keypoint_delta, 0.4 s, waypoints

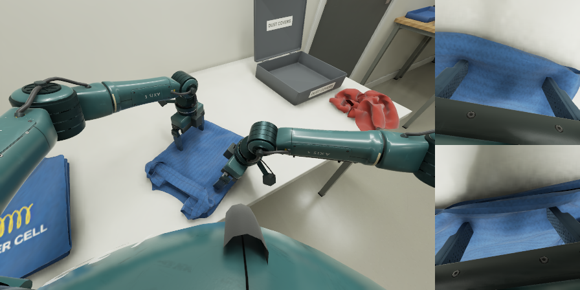R 32 500 332, -32 92 21, -54 0 -84, 109. L -95 500 480, -1 100 0, 55 0 83, 110. Base. Head 6 49. Camera 1323, 0 75 66, 100 0 0

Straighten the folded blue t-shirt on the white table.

R509504508496502500503501485 L500503496495501507503500491 B500500500 E501500
